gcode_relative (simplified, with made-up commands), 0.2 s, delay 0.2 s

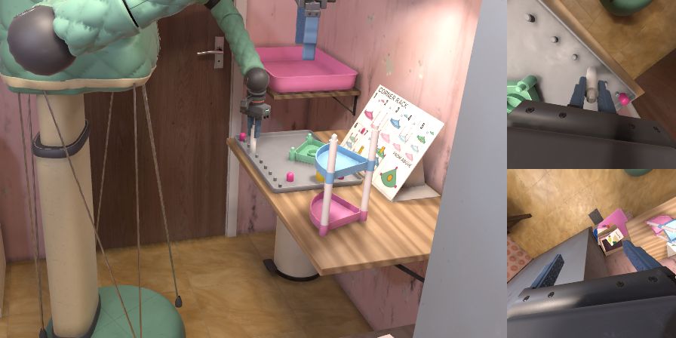R 523 -763 1463, 0 0 -100, 0 100 0, 110. L 498 274 880, 0 1 -100, -72 70 1, 21. Base. Camera 382 -1832 1712, 5 91 -42, 100 -3 5

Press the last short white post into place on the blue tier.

T1 G91 G1 X0.3 Y0.0 Z-0.1
T2 G91 G1 X4.5 Y-5.1 Z30.0 A0.0 B0.0 C0.0 S0.2
